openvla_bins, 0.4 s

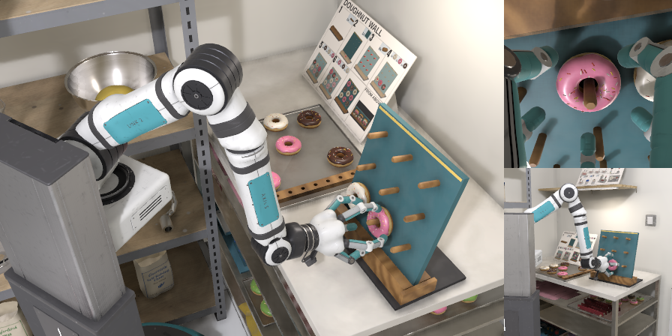R 262 132 1384, 88 -12 45, -3 -98 -20, 96, tips 0 -56 146, 53 -17 147, 33 45 147, -33 45 147, -53 -17 147. Base. Camera 1146, -3 -75 -66

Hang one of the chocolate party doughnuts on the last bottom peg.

91 105 144 107 105 156 160 128 128 128 128 128 128 128 128 128 128 128 128 128 128 128 128 128 128
